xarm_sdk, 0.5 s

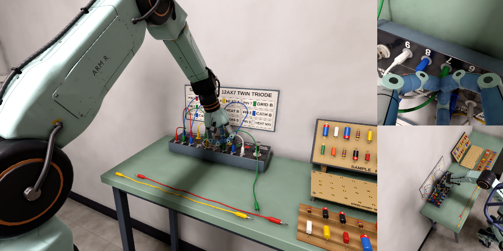R 593 43 82, 29 -18 -94, 8 98 -16, 0, tips 0 -7 132, 7 3 130, -5 8 134. Base. Camera -65 -344 428, 71 61 -34, 64 -76 -3
arm.set_servo_cartesian([593.3, 42.8, 82.5, -170.1, 17.4, 178.3])
arm.set_gripper_position(0)
arm.move_thumb(0.0, -6.6, 132.0)
arm.move_index(7.2, 2.9, 129.6)
arm.move_middle(-4.6, 7.9, 134.4)
base.move(0.0, 0.0, 0.0)

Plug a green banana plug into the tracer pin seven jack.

arm.set_servo_cartesian([593.5, 43.4, 85.7, -169.7, 16.8, 178.4])
arm.move_thumb(0.0, -9.5, 130.1)
arm.move_index(7.2, 3.9, 128.8)
arm.move_middle(-4.5, 5.0, 128.5)
base.move(0.0, 0.1, 0.0)
